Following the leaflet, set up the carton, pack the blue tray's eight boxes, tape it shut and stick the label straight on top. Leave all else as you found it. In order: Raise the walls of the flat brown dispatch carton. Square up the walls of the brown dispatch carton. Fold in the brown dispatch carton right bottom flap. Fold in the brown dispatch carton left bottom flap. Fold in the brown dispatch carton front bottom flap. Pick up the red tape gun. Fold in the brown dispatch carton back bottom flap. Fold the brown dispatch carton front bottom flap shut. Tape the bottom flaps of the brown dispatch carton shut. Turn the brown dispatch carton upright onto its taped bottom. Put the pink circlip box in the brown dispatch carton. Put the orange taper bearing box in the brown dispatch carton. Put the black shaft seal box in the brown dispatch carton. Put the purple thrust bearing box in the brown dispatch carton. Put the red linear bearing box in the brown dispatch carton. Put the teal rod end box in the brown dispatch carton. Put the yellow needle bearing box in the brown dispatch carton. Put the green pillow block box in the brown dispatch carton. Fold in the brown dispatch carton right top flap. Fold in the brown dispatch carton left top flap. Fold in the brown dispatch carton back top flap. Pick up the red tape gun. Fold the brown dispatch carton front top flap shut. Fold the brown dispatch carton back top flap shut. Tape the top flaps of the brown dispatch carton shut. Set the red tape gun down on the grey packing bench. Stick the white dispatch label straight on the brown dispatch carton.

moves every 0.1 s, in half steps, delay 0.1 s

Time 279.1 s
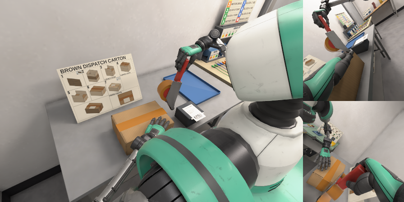C541 R543597423466592479421460453016t521529624i522561625m506558624r490543556l478542551e632600395 L521656357512595527461530413025t556396574i527359600m505354609r482355597l460377585e463615250

R483498539525478483500 L470442481i500497497m500499500
R490502536526476485500t499535485 L442440462497502502500m499492493
R493506533523474484500 L419456449497504502500m499490491
R495508532522472485500 L408474445496506501500m499492492
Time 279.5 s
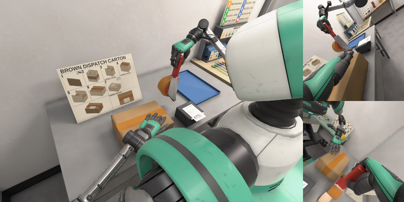C541 R540598433483598493428483433016t520529624i521561625m505559624r490543556l478542551e615590403 L511644350511596525459527413027t556396574i527357597m505352607r482355597l460377585e453598244

R495510532522472485500t499534485e457460513 L405486445494508502500
R496510534523474487500e465462510 L405490445494508502500
R493512539523484500500 L410492446494506502500m500499499
R485518545518494514500t499534485i499482493 L413494451494506502500
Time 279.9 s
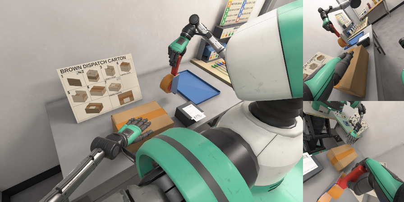C541 R539600440491599504440498420016t518529624i521561625m505560624r490543556l478542551e609584405 L493642340510597521455524414030t556396574i527357597m504347603r482355597l460377585e451575236

R480524549517500522500 L428494460
R478528553519500524500 L448494470497504500500e515466480
R478532553519500524500 L471496482
R477534551519502524500t501533485m500486493 L488498491
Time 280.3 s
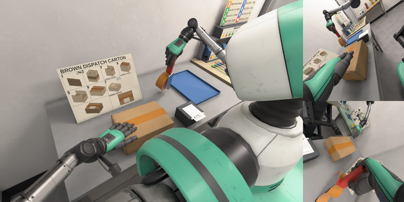C541 R534606451477596516441499420016t516530624i523561625m506561625r490543556l478542551e606585405 L480641332510598519452521415030t556396574i527357597m504346602r482355597l460377585e454561231

R477538551517502525500
R478538550517500525500
R478538550517500522500
R478540550517500522500 L502500499
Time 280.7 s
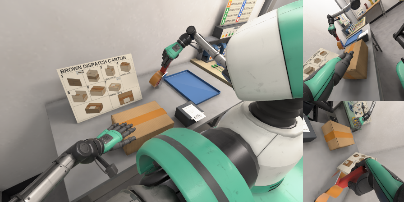C541 R529615462462588527441498420016t515530624i523560625m507561625r490543556l478542551e604587404 L479641332510598518452521415030t556396574i527357597m504346602r482355597l460377585e455561230

R495540529519502524500
R520542500521502527500
R543544477522500528500
R550548466521500530500e609570457
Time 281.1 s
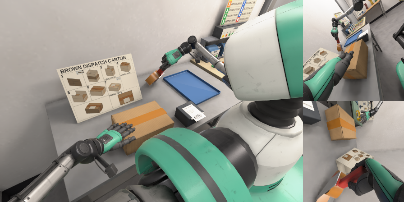C541 R530625466446574540440499420016t514530624i523560625m507562625r490543556l478542551e612598400 L479641332510598518452521415030t556396574i527357597m504346602r482355597l460377585e455561230

R547550463516500523500e593552457
R542552467510500515500e570540460
R536554472t505533486i498484494m498483492
R533558474
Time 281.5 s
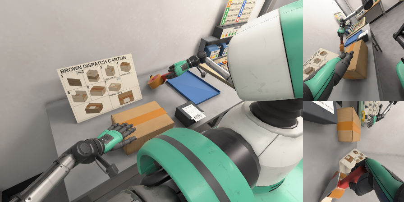C541 R538634460439564546440499420016t510530623i523559625m507563625r490543556l478542551e626606393 L479641332510598518452521415030t556396574i527357597m504346602r482355597l460377585e455561230

R533558477501500502500t510533486m498481491
R530562477
R527566479t515533486i498487494
R524570481496498498500
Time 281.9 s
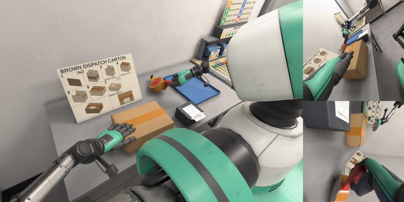C541 R544646456438562547440500420016t507530623i523558625m505563625r490543556l478542551e633611387 L479641332510598518452521415030t556396574i527357597m504346602r482355597l460377585e455561230

R517572486
R513572487t514535485m501485493
R510560490
R506540495i497482493
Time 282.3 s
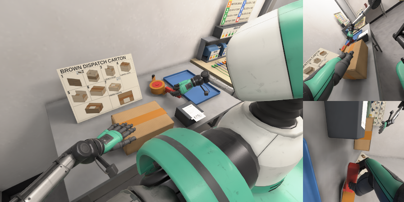C541 R548661453438563546440500420017t514529624i524561625m506561624r490543556l478542551e634615383 L479641332510598518452521415030t556396574i527357597m504346602r482355597l460377585e455561230

R502522496
hold
Rt505534485i496480492m498488495
hold
R500498500500500497500t504531488i496482493m498489496
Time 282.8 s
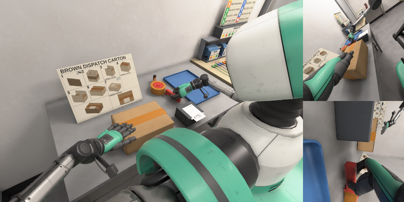C541 R548665452438564546440499420017t517529624i524562626m507560623r490543556l478542551e633617382 L479641332510598518452521415030t556396574i527357597m504346602r482355597l460377585e455561230

Rt502515496i499492497m500495498
Rt501500500i501500500m501500500
Rt501499500i501501500m501501500
Rt500499500i500502500m501502500
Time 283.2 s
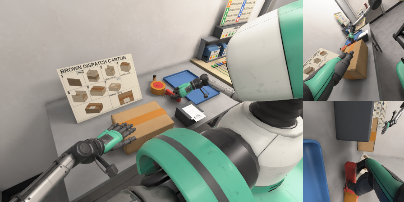C541 R548665452438564546440500420020t517528624i525563626m507561624r490543556l478542551e633617382 L479641332510598518452521415030t556396574i527357597m504346602r482355597l460377585e455561230

Rt500499500i500502500m500502500
Rt500497500i500503500m500503500
Rt499492500i500509500m500510501r500498503l500498504
Rt498488499i499514499m500516501r500499503l500499503
Rt498488500i499514499m499516501r500498507l501498506
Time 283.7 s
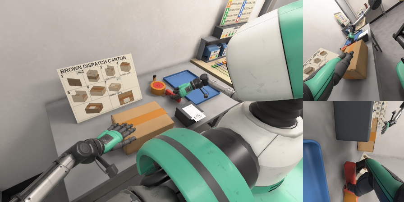C541 R548665452438564546440500420029t517523624i525568626m507566624r490542557l478541551e633617382 L479641332510598518452521415030t556396574i527357597m504346602r482355597l460377585e455561230

Rm499509501r500499505l501500503
Ri500504500m499504500r500500504l500500503
Rm500501500r500500502l500500502
Rr500500502
